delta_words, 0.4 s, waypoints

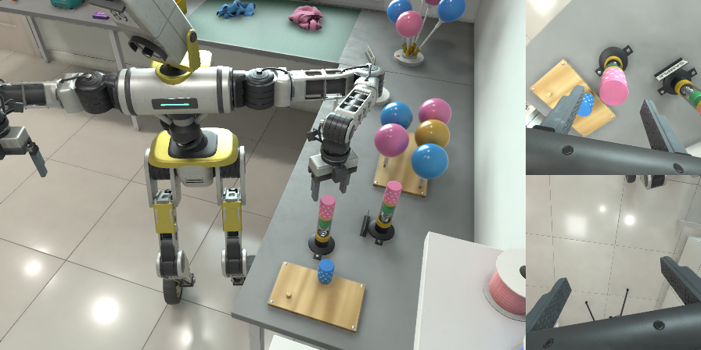R -598 712 745, 0 100 0, 100 0 3, 110. L 167 804 760, 0 100 0, 94 0 35, 70. Base. Camera 1030, 0 70 72, 100 1 0

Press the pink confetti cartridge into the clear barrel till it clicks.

R right 0 L up 37 tipaway 0 B500500500
